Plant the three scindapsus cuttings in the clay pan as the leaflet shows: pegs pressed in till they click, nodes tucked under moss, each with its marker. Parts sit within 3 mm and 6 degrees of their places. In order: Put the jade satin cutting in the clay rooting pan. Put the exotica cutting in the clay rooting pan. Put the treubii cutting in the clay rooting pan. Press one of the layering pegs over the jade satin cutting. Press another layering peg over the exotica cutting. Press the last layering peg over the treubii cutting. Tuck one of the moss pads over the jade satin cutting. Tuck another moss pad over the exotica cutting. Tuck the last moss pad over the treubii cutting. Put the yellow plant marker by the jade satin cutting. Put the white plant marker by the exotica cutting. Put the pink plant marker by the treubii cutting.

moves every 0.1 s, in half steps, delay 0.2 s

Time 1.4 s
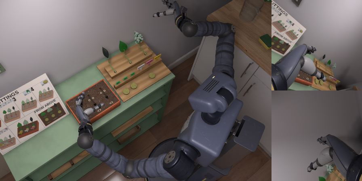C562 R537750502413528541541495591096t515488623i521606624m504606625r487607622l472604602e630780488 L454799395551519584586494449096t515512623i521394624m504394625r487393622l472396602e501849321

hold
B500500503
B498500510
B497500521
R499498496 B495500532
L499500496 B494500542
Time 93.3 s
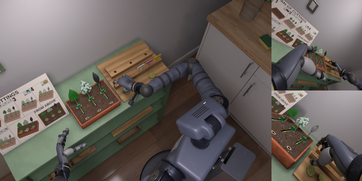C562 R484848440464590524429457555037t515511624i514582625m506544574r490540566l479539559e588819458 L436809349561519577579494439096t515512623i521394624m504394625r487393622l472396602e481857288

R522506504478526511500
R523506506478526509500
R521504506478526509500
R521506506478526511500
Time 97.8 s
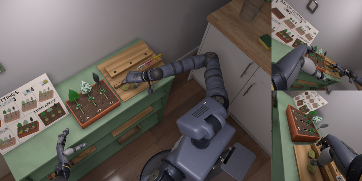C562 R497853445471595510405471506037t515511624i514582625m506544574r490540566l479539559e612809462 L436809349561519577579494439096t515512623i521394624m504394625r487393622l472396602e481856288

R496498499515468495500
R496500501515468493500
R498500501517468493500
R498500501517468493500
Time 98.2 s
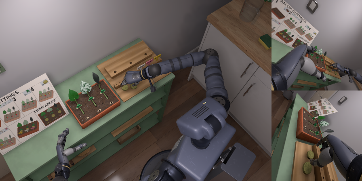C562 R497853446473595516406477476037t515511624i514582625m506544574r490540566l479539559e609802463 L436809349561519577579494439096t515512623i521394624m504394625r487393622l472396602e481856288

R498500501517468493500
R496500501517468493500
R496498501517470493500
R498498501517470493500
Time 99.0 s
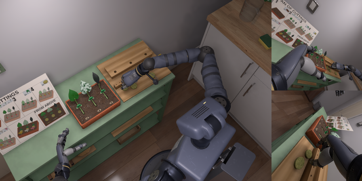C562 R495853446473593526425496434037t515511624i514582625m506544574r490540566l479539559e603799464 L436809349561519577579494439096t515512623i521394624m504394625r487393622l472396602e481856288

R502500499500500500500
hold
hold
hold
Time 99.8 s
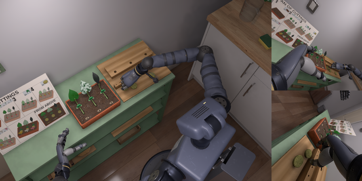C562 R495855447472592527430500429037t515511624i514582625m506544574r490540566l479539559e600799463 L436809349561519577579495439096t515512623i521394624m504394625r487393622l472396602e481857288

R490538509
R492528507
R495516504
hold
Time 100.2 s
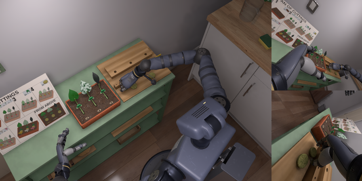C562 R493864449472592527430500429037t515511624i514582625m506544574r490540566l479539559e598804463 L436809349561519577579494439096t515512623i521394624m504394625r487393622l472396602e481857288

hold
Rt500504500i501496500
Rt500505500i501495500
hold
Rt500504500i500495500
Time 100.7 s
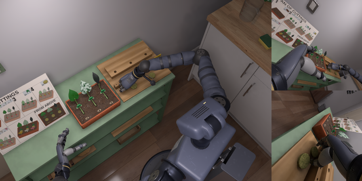C562 R492865450472592527430500429035t515512625i515581625m506544574r490540566l479539559e598804463 L436809349561519577579494439096t515512623i521394624m504394625r487393622l472396602e481857288

Rt500504500i500495500
Ri500495500
Rt500504500i500495500
Rt500504500i500495500
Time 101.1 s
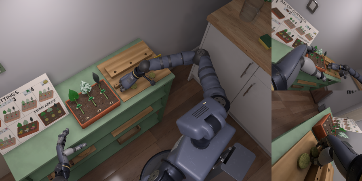C562 R492865450472592527430500429027t515517625i515575625m506544574r490540566l479539559e598804463 L436809349561519577579494439096t515512623i521394624m504394625r487393622l472396602e481857288

Rt499500500i500499500
Rt500504499i500495499
Rt500509498i500491498m500500497r500500498l500500498
Rt501512498i501489498r500500497l501500497
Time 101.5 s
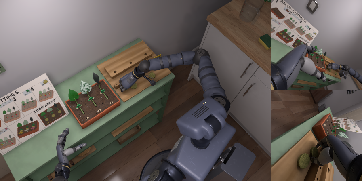C562 R492865450472592527430500429025t515518625i515573626m506544574r490540566l479539559e598804463 L436809349561519577579494439096t515512623i521394624m504394625r487393622l472396602e481857288

Ri501489498m500500497
Rt501512498i502488497m500500497r500500497l501501497
Rm500500497r500500497
Rm500500497l500500498
Ri501489498m500500497r500500497l500500498
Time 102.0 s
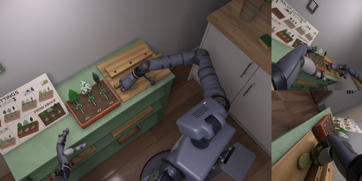C562 R492865450472592527430500429023t515520624i515571625m506544570r490540563l479539556e598804463 L436809349561519577579494439096t515512623i521394624m504394625r487393622l472396602e481857288

R500496500
R499482496m500500497r500501497l500501498
R496466489
R489454464m500500497l500501498e488470502
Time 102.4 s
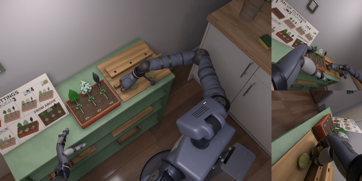C562 R492865450472592527430500429023t515520624i515571625m506544566r490540559l479540553e598804463 L436809349561519577579494439096t515512623i521394624m504394625r487393622l472396602e481857288

R481446439m500501498r500501499
R471444427
R461452426
R442466434r499501499l500501500
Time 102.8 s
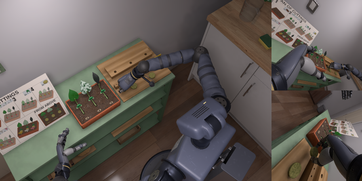C562 R489854440472592527429500429023t515520624i515571625m506544563r490541557l478541551e595799463 L436809349561519577579494439096t515512623i521394624m504394625r487393622l472396602e481857288

R426480441500498500500
R413494447e405492469
R405502450
R402504453
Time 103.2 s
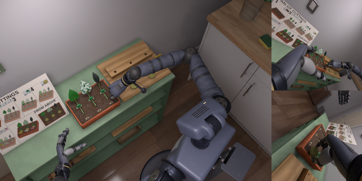C562 R475848426472592527430500429023t515520624i515571625m506545563r490542556l478542551e580795460 L436809349561519577579494439096t515512623i521394624m504394625r487393622l472396602e481857288

R404504452
R402504455499498502500
R404504454e414508430
R411504456
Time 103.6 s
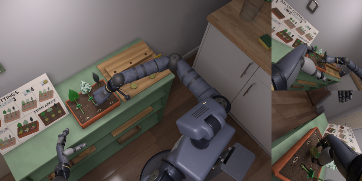C562 R454849416473592527430500428023t515520624i515571625m506545563r490542556l478542551e559796449 L436809349561519577579494439096t515512623i521394624m504394625r487393622l472396602e481857288

R421500461
R443500469
R464496480
R484498490
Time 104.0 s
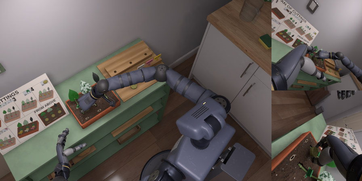C562 R435849406472593526431500428023t515520624i515571625m506545563r490542556l478542551e542798434 L436809349561519577579494439096t515512623i521394624m504394625r487393622l472396602e481857288

hold
hold
hold
hold
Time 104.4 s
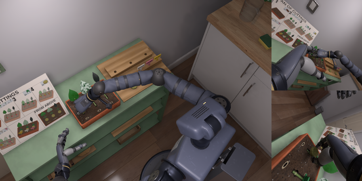C562 R432849404472592526431499428023t515520624i515571625m506545563r490542556l478542551e538799428 L436809349561519577579494439096t515512623i521394624m504394625r487393622l472396602e481857288

R501514502
R501526502
R500528500502498499500
R498520501
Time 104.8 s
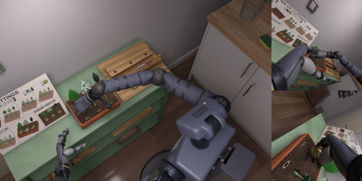C562 R432852404472592526431499428023t515520624i515571625m506545563r490542556l478542551e538801428 L436809349561519577579494439096t515512623i521394624m504394625r487393622l472396602e481857288

R500512500500500500500
Rt501509499i501491499r500501499
Rt500503500i500497500r500501500
Rt500499500i500501500r500499500
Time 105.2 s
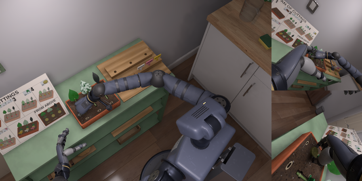C562 R432855404472592527431500428023t515520624i515571625m506545563r490542556l478542551e538803427 L436809349561519577579494439096t515512623i521394624m504394625r487393622l472396602e481857288

Rt500498500i500502500r500499500
R500500500t500497500i500503500
Rt500496500i500504500
Rt500493500i500508500m500499505r500500503l501498503
Rt500495500m500498507r500499504l500499503
Rm500498508r500499508l501498505
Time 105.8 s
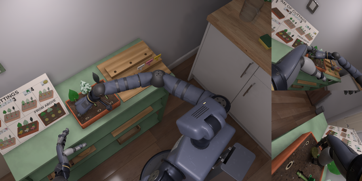C562 R432855404472592527431500428029t515516624i515576626m506545563r490542556l478542551e538803427 L436809349561519577579494439096t515512623i521394624m504394625r487393622l472396602e481857288

Rm500500506l500499502
Ri500501500m500501504l500500502
Rm500501503r500500502l500500502
Rr500500502
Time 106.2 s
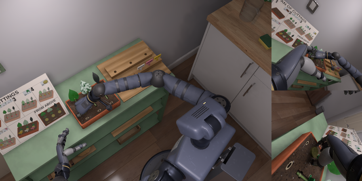C562 R432855404472592527431500428035t515512624i515582626m506543572r490540564l478540556e538803427 L436809349561519577579494439096t515512623i521394624m504394625r487393622l472396602e481857288

hold
Rl500500501
R500496500l500500501
R502480499
R506466498500502500500
R517468507494510502500e519476528
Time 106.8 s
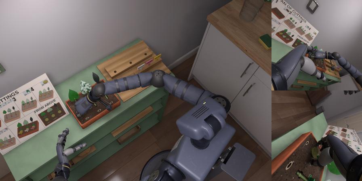C562 R432854404472592527431500428036t515511624i515582626m506543574r490540566l478540558e538802428 L436809349561519577579494439096t515512623i521394624m504394625r487393622l472396602e481857288

R528478517487520504500l501499501e532478544
R537488524483526507500e546486555
R544496526481528508500e549490556
R544498526480530508500
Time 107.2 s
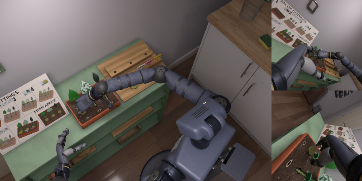C562 R435848406472593525426495433036t515511624i515582626m506543574r490540566l478540559e541798433 L436809349561518577579495439096t515512623i521394624m504394625r487393622l472396602e481856288

R544496526479532506500
R542494527479532506500
R544498528479530506500
R544498528480530508500
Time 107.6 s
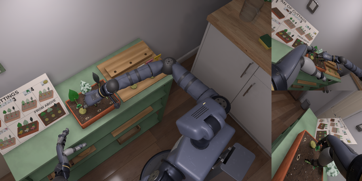C562 R445848411471594517413482453036t515511624i515582626m506543574r490540566l479539559e553796445 L436809349561518577579494439096t515512623i521394624m504394625r487393622l472396602e481857288

R544500528481532506500
R544500526481532506500
R544500526479532506500
R544500528480532508500
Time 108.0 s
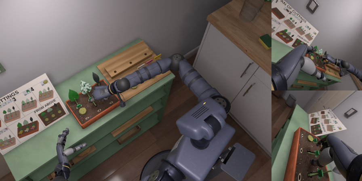C562 R454847417469594510407472478036t515511624i515582626m506543574r490540566l479539559e564801452 L436809349561519577579494439096t515512623i521394624m504394625r487393622l472396602e481857288

R544500528481530508500
R544500526481530506500
R544500526481532506500
R544500526481532508500
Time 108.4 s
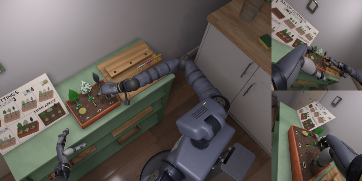C562 R464847423465593504407465505036t515511624i515582626m506543574r490540566l479539559e576809457 L436809349561519577579494439096t515512623i521394624m504394625r487393622l472396602e481857288

R544500526480530508500
R544500528479530506500e545520503
R544502528481532506500e543514504
R544502526481532508500
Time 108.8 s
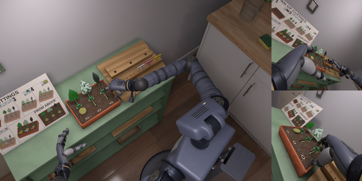C562 R473847429459591499413462532036t515511624i515582626m506543574r490540566l479539559e586815459 L436809349561519577579494439096t515512623i521394624m504394625r487393622l472396602e481857288

R543504524481530508500
R544504526481530506500
R546506526481532506500
R543506524481532508500
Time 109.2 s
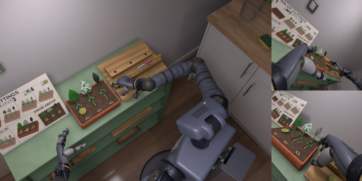C562 R483847434453588495426464557036t515511624i515582626m506543574r490540566l479539559e596819459 L436809349561519577579494439096t515512623i521394624m504394625r487393622l472396602e481857288

R543508524481530508500
R543510524479530506500e537504499
R543510524479530506500
R541512525481530508500
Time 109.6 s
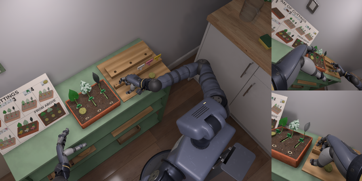C562 R492848440447585494444470578036t515511624i515582626m506543574r490540566l479539559e605823459 L436809349561519577579494439096t515512623i521394624m504394625r487393622l472396602e481857288

R541512525481532508500
R543512524481532506500
R543514524481530506500
R541516523481530508500
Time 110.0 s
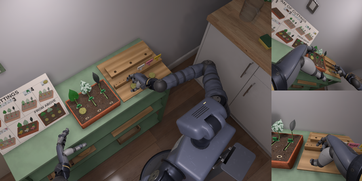C562 R501850445441581495466481592036t515511624i515582626m506543574r490540566l479539559e612824458 L436809349561519577579494439096t515512623i521394624m504394625r487393622l472396602e481857288

R541516523481530508500e528498496
R536514520483528507500
R528512517487522504500
R517508507492512502500
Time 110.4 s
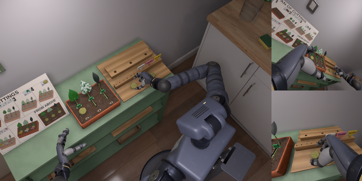C562 R510853451436576498489494599036t515511624i515582626m506543574r490540566l479539559e619825457 L436809349561519577579494439096t515512623i521394624m504394625r487393622l472396602e481856288

hold
R500500500
hold
hold
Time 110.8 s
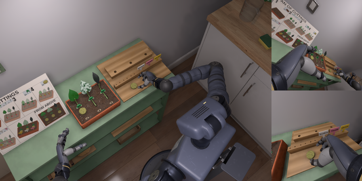C562 R514855453434575500499500600036t515511624i515582626m506543574r490540566l479539559e622825456 L436809349561519577579494439096t515512623i521394624m504394625r487393622l472396602e481856288

R492514500
R482530501
R475538501
R473538500
R477532499
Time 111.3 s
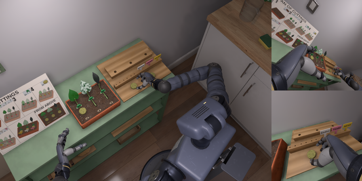C562 R512859453434575500499500600036t515511624i515582626m506543574r490540566l479539559e620827455 L436809349561519577579494439096t515512623i521394624m504394625r487393622l472396602e481856288

R481524500
R489512499
hold
hold
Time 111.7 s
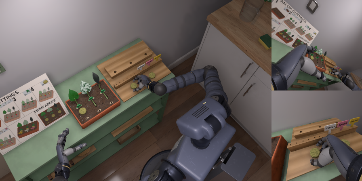C562 R507866453434575500499500600036t515511624i515582626m506543574r490540566l479539559e615831454 L436809349561519577579494439096t515512623i521394624m504394625r487393622l472396602e481856288

Rt500504500i500496500
Rt500505500
Ri500495500
Rt500504500i500495500
Rt500504500i500494500
Ri500494500
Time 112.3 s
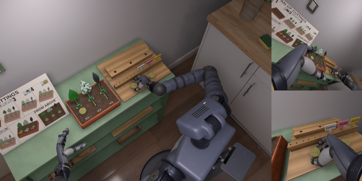C562 R507866453434575500499500600030t515516624i515578626m506543574r490540566l479539559e615832454 L436809349561519577579494439096t515512623i521394624m504394625r487393622l472396602e481856288

Rt500504500i500494500
Rt500504500i500494500
Ri500496499r500500499
Rt500508499i501492498m500500498r500500497l500500498
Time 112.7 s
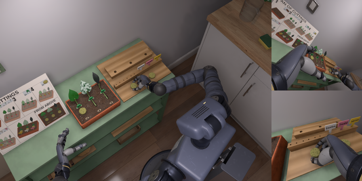C562 R507866453434575500499500600024t515518625i515572626m506543574r490540566l479539559e615832454 L436809349561519577579494439096t515512623i521394624m504394625r487393622l472396602e481856288

Rt500512498i501488497m500500497l501500497
Ri501489498r500500497
Rt501513497i501488497m500500497r500500497l501501497
Rm500500497r500500497
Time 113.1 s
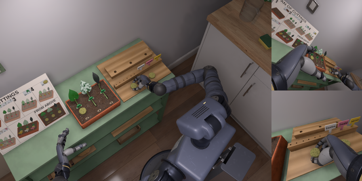C562 R507866453434575500499500600023t515519625i515571625m506544571r490540563l479539557e615832454 L436809349561519577579494439096t515512623i521394624m504394625r487393622l472396602e481856288

Rm500500497r500500497l500500498
R499498498m500500497r500500497l500500498
R497484497e492490507
R489468493i502488498m500500497r500501497l500501498
R467458481
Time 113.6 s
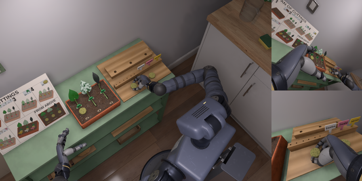C562 R507865453434575500499500600023t515520624i515571625m506544568r490540560l479540554e614831454 L436809349561519577579494439096t515512623i521394624m504394625r487393622l472396602e481857288

R443454465m500500497l500501498
R427456453
R420458449t501512498m500501498r500501499l500501499e393506487
R415464447e392500481
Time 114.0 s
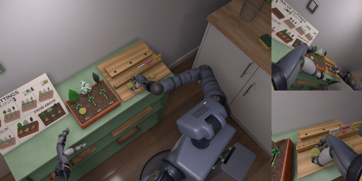C562 R500857449434575499499500600022t515520624i515571626m506544565r490541557l479541552e606832455 L436809349561519577579495439096t515512623i521394624m504394625r487393622l472396602e481857288

R414472445e395500471
R412480443500498500500m500501499r499501499e397500463
R412484443e401498457
R412490443e408496453
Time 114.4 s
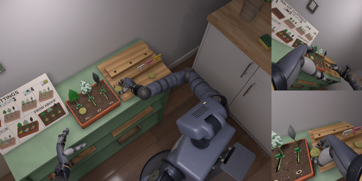C562 R482850437434575499499500600023t515520624i515571626m506545563r490542557l478542551e582833450 L436809349561519577579494439096t515512623i521394624m504394625r487393622l472396602e481856288

R414496445e415492449
R422502449e428492449
R430508457501498502500e439494452
R448510468e457496463
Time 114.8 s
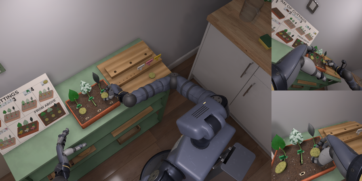C562 R460847424434575499498500600023t515520624i515571626m506545562r490542556l478542551e557831437 L436809349561519577579494439096t515512623i521394624m504394625r487393622l472396602e481856288

R469508480
R485504492
hold
hold
